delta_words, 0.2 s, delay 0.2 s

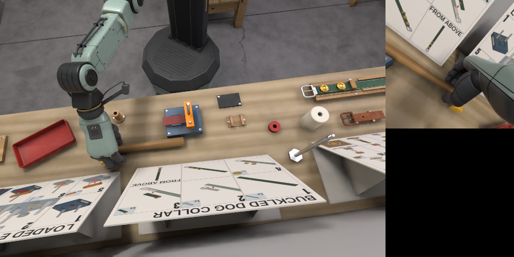R -245 684 175, 0 100 0, 14 0 -99, 35, tips 19 29 149, 30 83 150, 8 83 150, -13 48 80. Base. Camera 708, -1 94 34, 100 1 0

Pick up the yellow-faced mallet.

R right 0 close 16t500508500i500490500m500492500r500500499 B500500500
